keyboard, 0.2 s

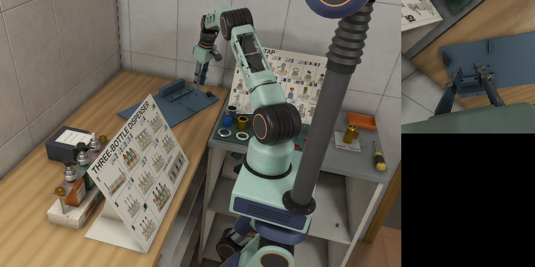R 45 765 1503, -9 99 6, -54 0 -84, 36. Base. Camera 1722, 4 57 82, 100 -7 0

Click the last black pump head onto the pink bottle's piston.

> d30 f11 w29
